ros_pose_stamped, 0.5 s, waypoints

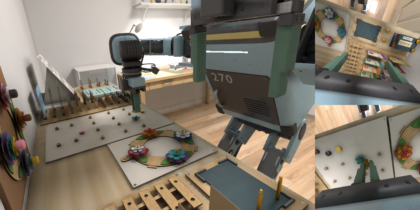R 426 -185 60, 0 0 -100, 12 99 0, 13. L 489 263 240, 0 0 -100, 0 100 0, 110. Base. Camera 712 424 298, -50 -80 -33, -83 55 -7
right_pose: {position: {x: 0.4261, y: -0.1850, z: 0.0600}, orientation: {x: -0.059, y: -0.998, z: 0.002, w: 0.002}}
right_gripper: {position: 0.0128}
left_pose: {position: {x: 0.4895, y: 0.2631, z: 0.2403}, orientation: {x: 0.001, y: -1.000, z: 0.000, w: 0.000}}
left_gripper: {position: 0.1100}
base: {forward: 0.0000, left: 0.0000, turn_left: 0.000}

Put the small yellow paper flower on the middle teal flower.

right_pose: {position: {x: 0.4487, y: 0.0206, z: 0.0595}, orientation: {x: -0.113, y: -0.994, z: -0.001, w: 0.000}}
right_gripper: {position: 0.0105}
left_pose: {position: {x: 0.4894, y: 0.2628, z: 0.2400}, orientation: {x: 0.000, y: -1.000, z: 0.000, w: 0.000}}
base: {forward: -0.0002, left: -0.0002, turn_left: 0.000}
